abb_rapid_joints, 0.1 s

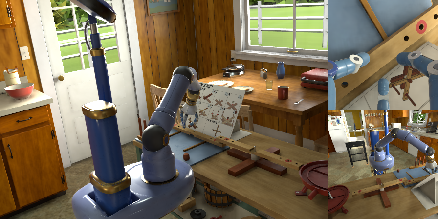R joints -21 51 20 73 6 45 -1, 540 408 876, 0 40 -92, 87 46 20, 45, tips 0 -31 146, 27 15 146, -26 15 146. Torso joints 497. Base. Camera -651 -1132 1617, 53 79 -31, 80 -59 -11
MoveAbsJ [-21.3,50.7,19.8,73.2,6.2,45.2,-1.5], vmax, fine, tool0;
g_MoveTo 45.3;
Set_thumb [0.0,-30.9,146.2];
Set_index [26.7,15.2,145.9];
Set_middle [-26.2,15.3,145.8];
Set_torso [496.9];
Set_base [0.0,0.0,0.0];

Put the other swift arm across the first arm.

MoveAbsJ [-21.2,50.8,19.7,73.0,6.2,45.5,-1.5], vmax, fine, tool0;
g_MoveTo 47.8;
Set_thumb [0.0,-32.0,146.3];
Set_index [27.9,15.7,146.0];
Set_middle [-27.5,16.2,146.1];
Set_base [0.1,-0.1,0.0];
